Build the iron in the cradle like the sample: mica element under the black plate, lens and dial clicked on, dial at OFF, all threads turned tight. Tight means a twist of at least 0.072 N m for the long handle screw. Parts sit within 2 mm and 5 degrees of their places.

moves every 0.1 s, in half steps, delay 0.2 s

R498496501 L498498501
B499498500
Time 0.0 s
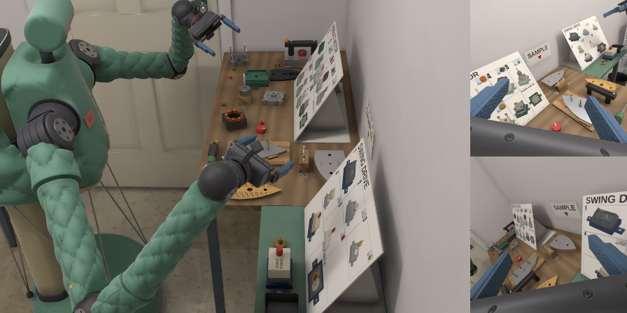C537 R516710533558522578573527437110e400789475 L486709689569524431428540443110e420789807

B497492500
B494483500
B492474500
B489467500
B486461500
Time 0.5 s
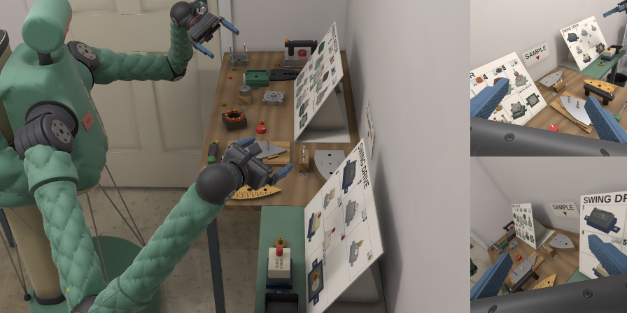C537 R514709528558523578573527437110e399789471 L484709685568524431428540443110e419789803

B484454500
B483448499
B481444499
B480442500
B479439500
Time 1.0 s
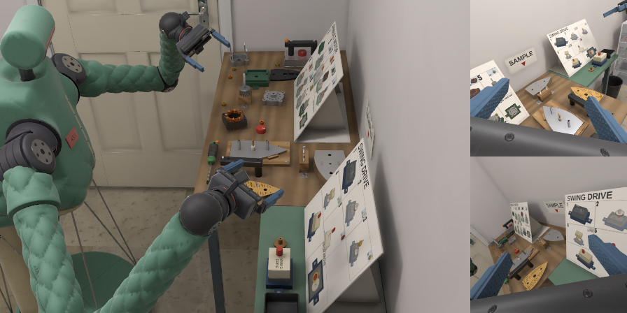C537 R507709503558522578573527437110e392789447 L476709659568524431428540443110e412789780

B479439499
B480440499
B481442500
B481445500
B483451499
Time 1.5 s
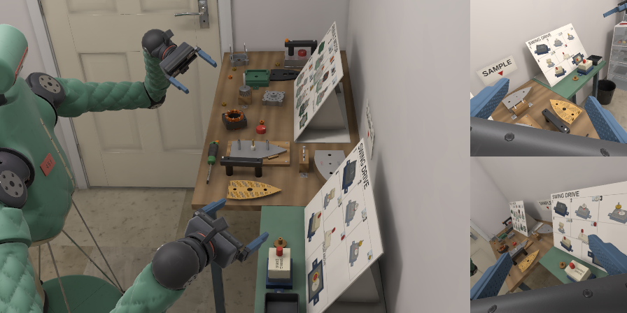C537 R496710469559522578573527437110e381789415 L466709626568524431428540443110e402789747

B485455499
B487463500
B489469500
B492478500
B495486500
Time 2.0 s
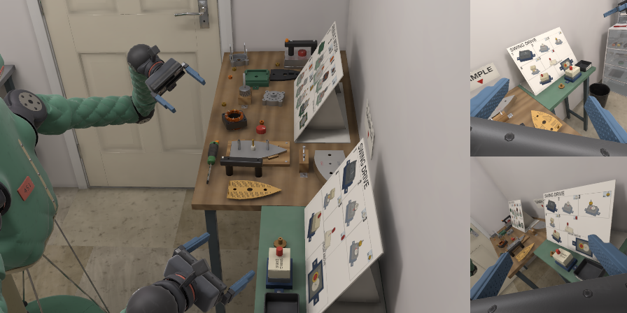C537 R489710445559522578573527437110e373789388 L459709601568524431428540443110e394789721

B498494500
hold
hold
hold
hold
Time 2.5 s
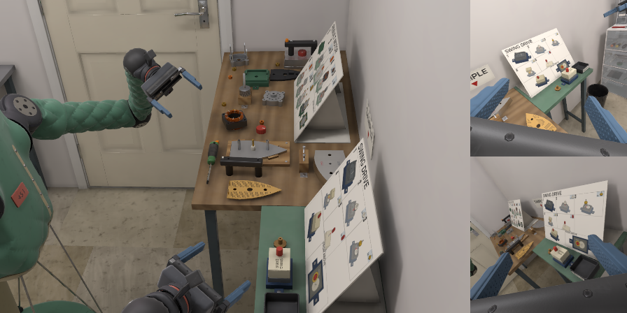C537 R487709440559522578573527437110e371789382 L457709597568524431428540443110e392789714

hold
hold
hold
L507498496500498502500
L520496484499496506495
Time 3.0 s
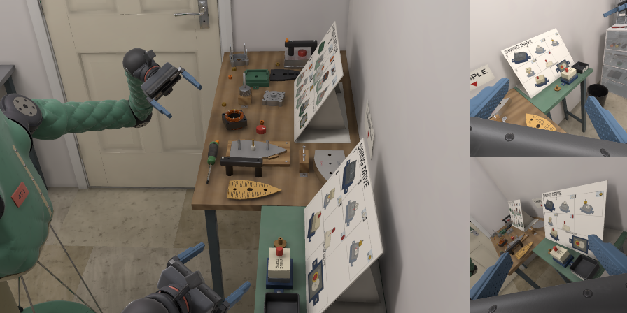C537 R487710440559522578573527437110e371789382 L457709596568524431428540443110e392789714

L533498473500492510500
L544504465501486515482
L550524465499480520500
L546546470498476524484
L531576483497468530500
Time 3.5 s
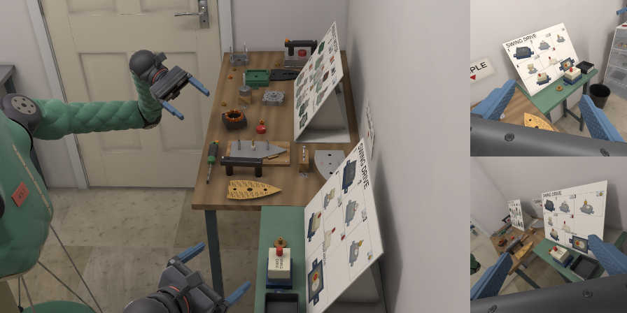C537 R487710440559522578573527437110e371789382 L466710589571530436430533437092e403786707

L513598497496460532492
L503612505494454533500
L500614510494452533500
L499614512495454530500
L498610510496454526500e492532482
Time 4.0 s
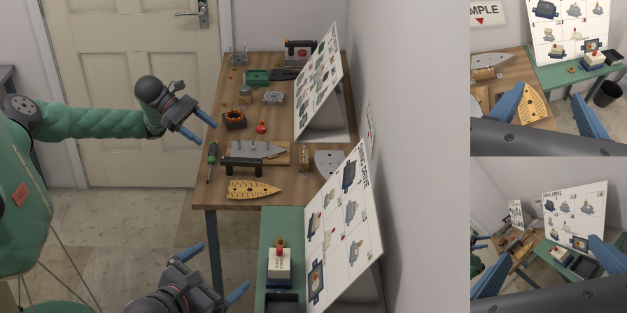C537 R487709440559522578573527437110e371789382 L472735587578550461450511414068e408792697

L496600509497460520500e492490515
L498590508498466516500e495474528
L502576509499474512500e498470526
L507566504500482508500e497488514
L512548503499490504500e493504502
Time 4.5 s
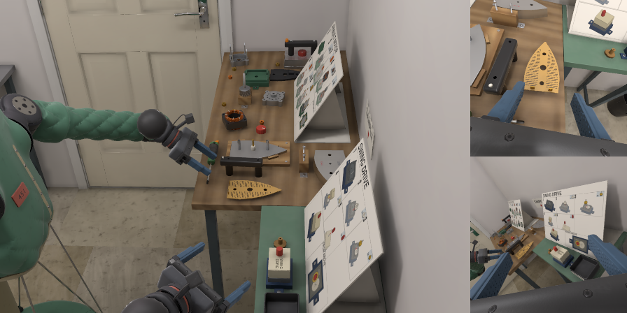C537 R487709440559522578573527437110e371789382 L473764588576564488484501401068e405796698

L510532500499494504500
L505512503
L500502502
hold
hold
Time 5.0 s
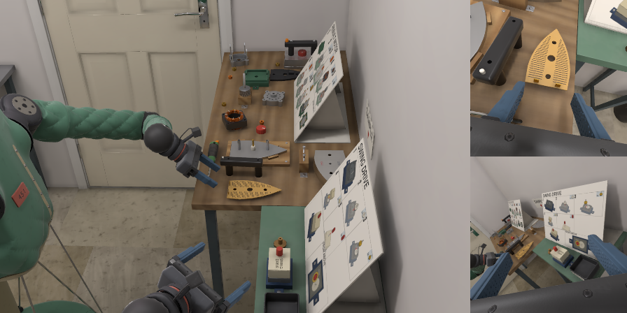C537 R487710440559522578573527437110e371789382 L475774589574567494492500400068e404795699

hold
hold
L498496501
hold
hold
L498496501
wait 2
L510508502
L520520501
L529528501
L533530500
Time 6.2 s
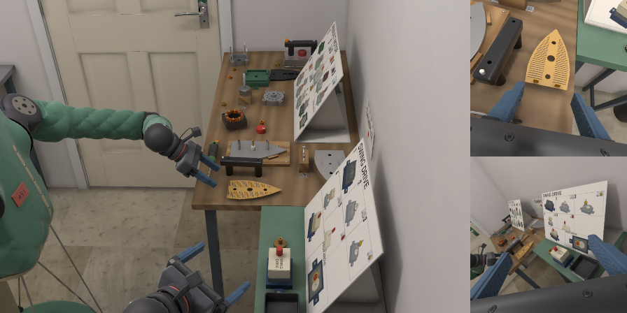C537 R487709440559522578573527437110e371789382 L476774589574567494492500400068e404795699

L527526498
L521518499
L515512499
L510508500
L506504501
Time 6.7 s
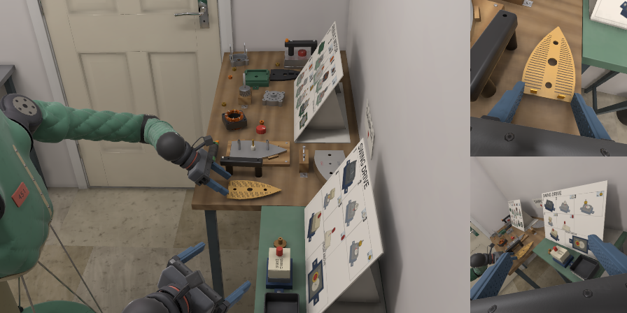C537 R487710440559522578573527437110e371789382 L484782588574567494492500400068e403798698

hold
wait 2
L498498501500500500460
L498498501500500500460
L498496501498500500460
L498496501498500500460
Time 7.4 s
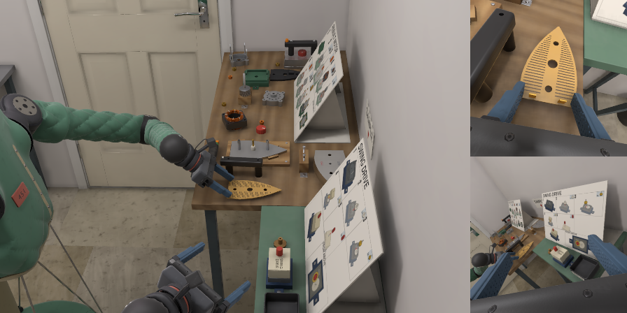C537 R487710440559522578573527437110e371789382 L486784588574567494491500400068e403799698

L500498502500500498490
L500498502500500498490
L498496501500500500490
hold
hold
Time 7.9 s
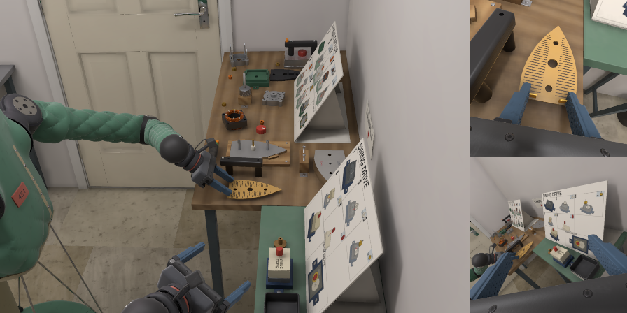C537 R487710440559522578573527437110e371789382 L486784588574567494492500400051e402799698

hold
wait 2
L498484501
L498468501
L500446502
L499424504
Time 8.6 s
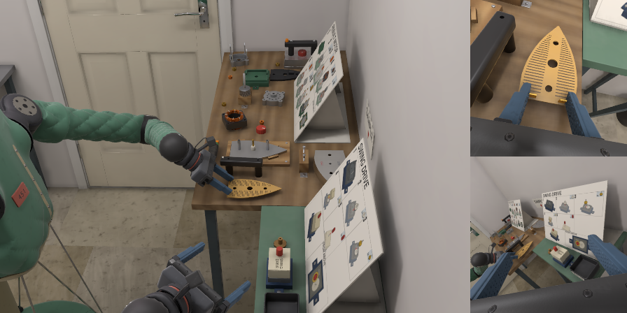C537 R487710440559522578573527437110e371789382 L486782588574567494491500400051e403798698

L499406512
L501400523
L502416552
L504442583
L507470605
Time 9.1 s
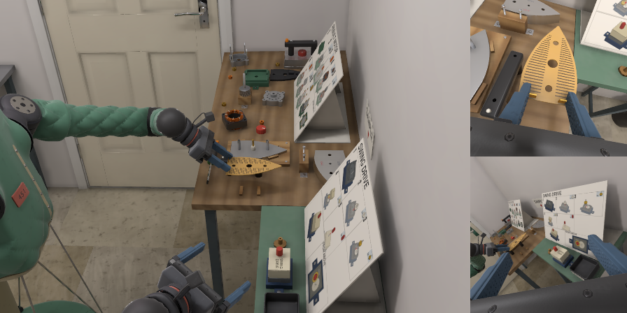C537 R487710440559522578573527437110e371789382 L486760592574567494491500400051e411789697

L508488609
L508496609
L509500607
L508512603
L506522592e423482555
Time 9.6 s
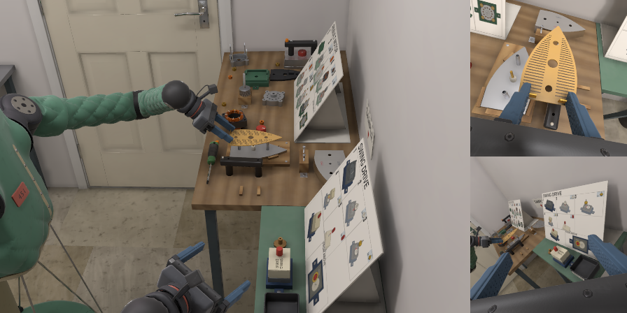C537 R487709440559522578573527437110e371789382 L488754620574567493491500400051e396781715

L503534563
L500540527
L500534508
L499518504
L498508501
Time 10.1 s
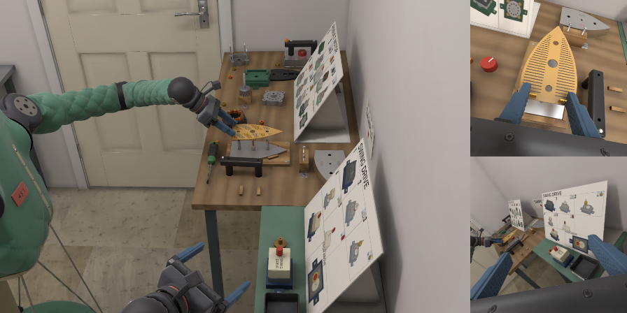C537 R487709440559522578573527437110e371789382 L490763636574567494491500400051e377778728

L498506501
L498506501
L498508501
L498508501
L498506501
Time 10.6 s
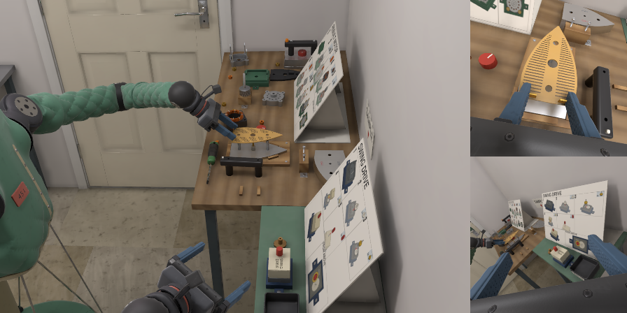C537 R487709440559522578573527437110e371789382 L490766637574567494491500400051e375779729

hold
hold
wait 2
L499498504
L499502504500502500500
L497506503
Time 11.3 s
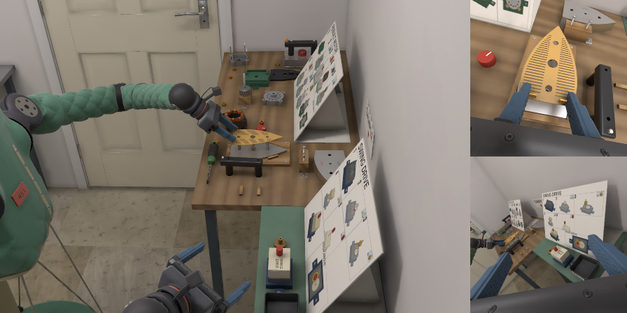C537 R487710440559522578573527437110e371789382 L490768637574567494491500400051e374780729

L498508501
L498508501
L498508501
L498510501
L498510501
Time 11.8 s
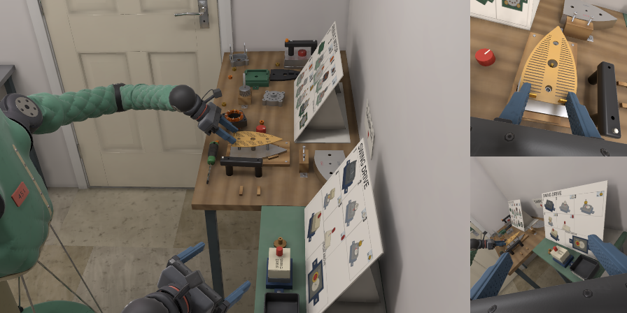C537 R487710440559522578573527437110e371789382 L490770637574567493491500400051e373780729

L498510501
L498508501
L498508501
L500508502
L500508502
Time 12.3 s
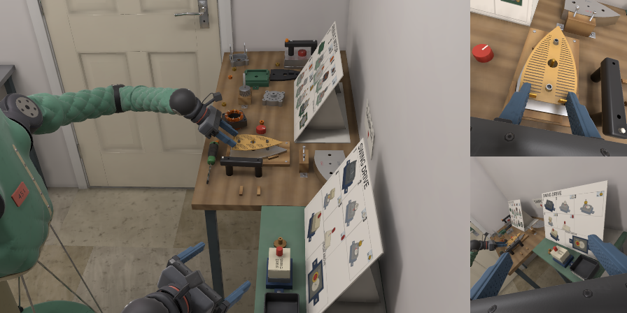C537 R487710440559522578573527437110e371789382 L490773637574567493491500400051e372781729

L498508501
L498510501
L498510501
L498508501
L498508501
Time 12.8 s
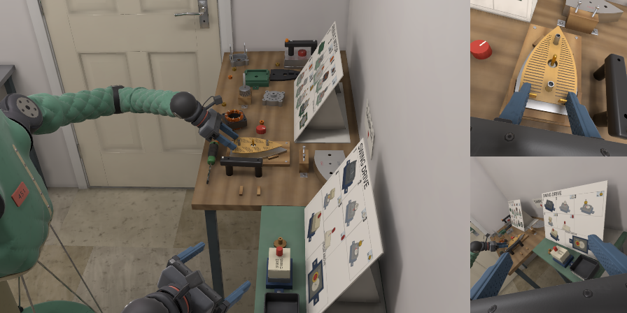C537 R487709440559522578573527437110e371789382 L490776637574567493491500400051e371783729

L498508501
L498508501
L498508501
L498510501
hold
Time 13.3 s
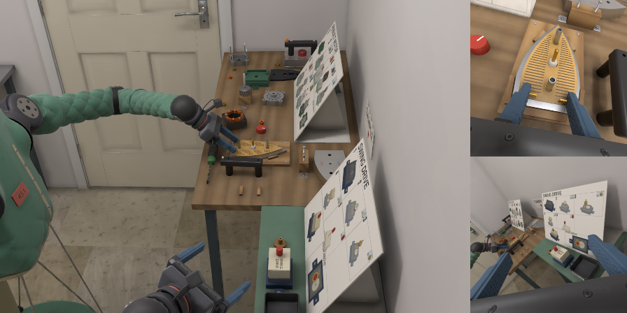C537 R487709440559522578573527437110e371789382 L490779637574567493491500400051e370784729

hold
L498498501500500500500
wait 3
L500498502500500500515
hold
hold
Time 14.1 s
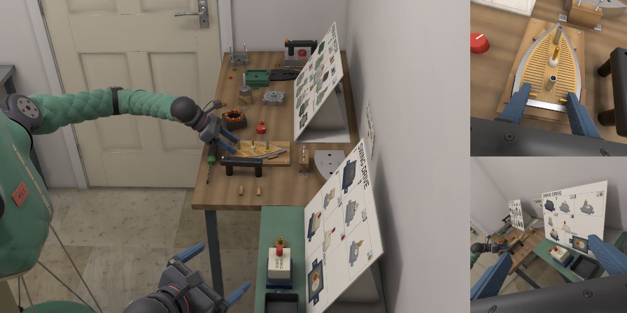C537 R487710440559522578573527437110e371789382 L490780637574567493491500400051e369784729

hold
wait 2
L484486504
L474472512500500500495
L479448534
L490430555500500500488
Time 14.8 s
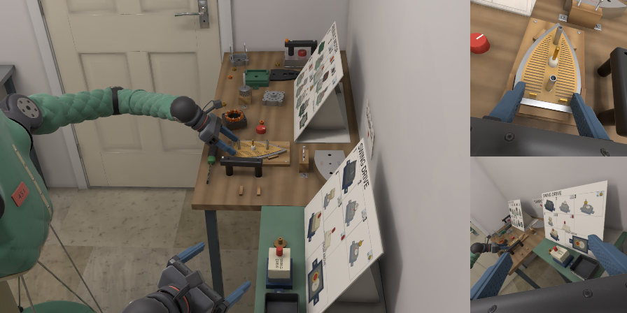C537 R487710440559522578573527437110e371789382 L489779637574567493491500400066e369783730

L507420578
L524420588500500500494
L532424594
L536430597500500500493
L538434604
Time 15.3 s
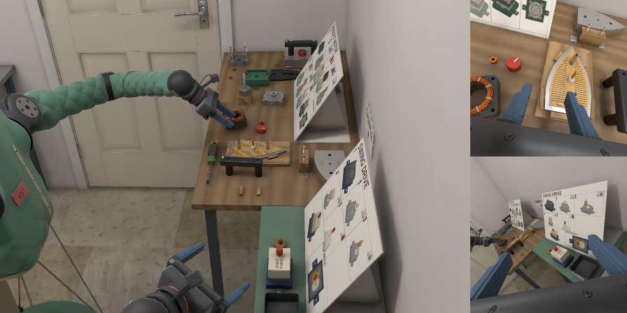C537 R487709440559522578573527437110e371789382 L489761653574567493491501400048e363770737

L538446604500500500493
L541454609
L541466609500498500494
L543472616
L543482618
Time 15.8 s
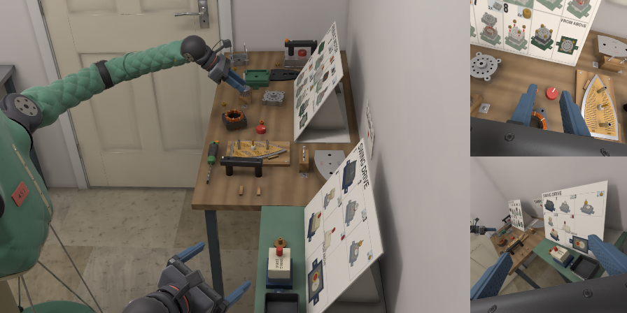C537 R487709440559522578573527437110e371789382 L500746681574567493490500400034e359761741

L542494615
L542502613
L542510613
L544520614500498498500
L543530610
